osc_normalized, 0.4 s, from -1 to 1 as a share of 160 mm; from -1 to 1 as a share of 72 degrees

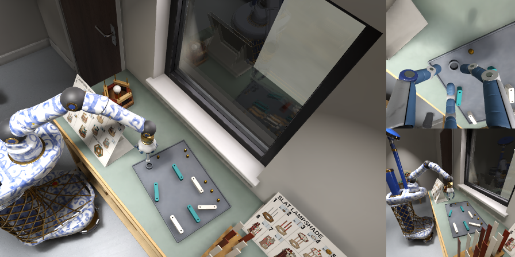R 490 -361 112, 0 1 -100, 42 -91 -1, 44, tips 0 -30 146, 26 15 147, -26 15 146. Base. Camera 54 -871 1423, 47 30 -83, 71 -69 15

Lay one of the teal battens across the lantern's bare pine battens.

[-0.256, -0.654, -0.129, -0.002, -0.006, 0.246, 0.40, 0.000, 0.000, 0.000, 0.000, 0.000, 0.000, 0.000, 0.000, 0.000, 0.000, 0.000, 0.000]
